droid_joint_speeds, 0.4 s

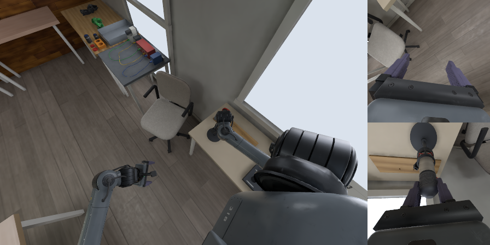R joints -28 15 12 113 49 -79 32, 253 -526 264, 5 -45 -89, 100 10 0, 42. L joints 40 18 -64 82 -74 -32 164, 400 2 248, -8 -30 -95, -53 82 -22, 94. Torso joints 734. Base. Camera 199 -49 1047, 28 -35 -89, -78 -62 0

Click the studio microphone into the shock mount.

[0.02, -0.04, 0.01, -0.03, -0.02, 0.04, -0.01, 0.67, 0.00, 0.00, 0.00, 0.00, 0.00, 0.00, 0.00, 0.00, -0.001, 0.000, 0.000, 0.000]
